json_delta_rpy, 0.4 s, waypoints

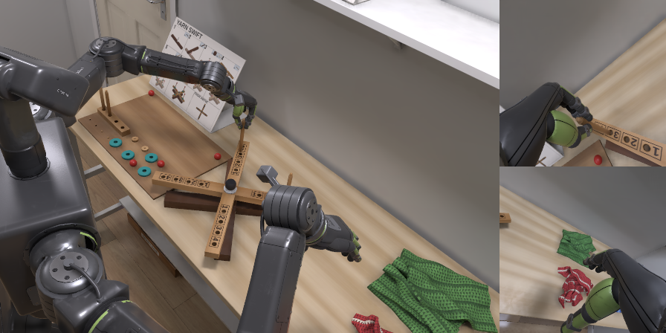R 459 -316 366, 0 0 -100, 100 0 0, 96, tips 15 -12 123, 21 106 124, 4 106 125, -13 107 122, -28 104 102. L 614 281 208, 3 -1 -100, -99 -16 -2, 3, tips 14 -36 124, 23 -52 126, 6 -55 125, -10 -43 56, -22 -42 51. Base. Camera 74 -659 1023, 39 63 -67, 89 -45 9

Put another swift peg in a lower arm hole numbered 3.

{"right": {"position": {"x": -0.3, "y": 0.6, "z": 0.3}}, "left": {"position": {"x": -1.4, "y": 1.1, "z": -10.7}, "rotation": {"roll": -0.9, "pitch": -1.2, "yaw": 0.0}, "grip": 0.00, "thumb": {"thumb_x": 0.2, "thumb_y": -9.9, "thumb_z": -3.1}, "index": {"index_x": -0.9, "index_y": 4.6, "index_z": -2.0}, "middle": {"middle_x": -0.3, "middle_y": 5.8, "middle_z": -2.8}, "ring": {"ring_x": -0.1, "ring_y": -0.2, "ring_z": -0.3}, "little": {"little_x": 0.6, "little_y": -0.1, "little_z": 0.8}}, "base": {"forward": 0.0, "left": -0.1, "turn_left": 0.0}}
